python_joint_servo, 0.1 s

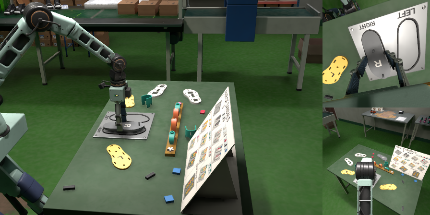R joints -26 38 5 96 -4 46 36, 485 261 868, 0 0 -100, 5 100 0, 67. Torso joints 327. Base. Camera 793 -1129 1616, -8 90 -43, 100 8 -3
arm.servo_j([-0.456, 0.662, 0.089, 1.675, -0.076, 0.805, 0.624])
arm.gripper.move(0.067)
torso.move(0.327)
base.move(0.000, 0.000, 0.000)

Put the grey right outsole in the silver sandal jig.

arm.servo_j([-0.454, 0.666, 0.088, 1.680, -0.076, 0.795, 0.623])
arm.gripper.move(0.056)
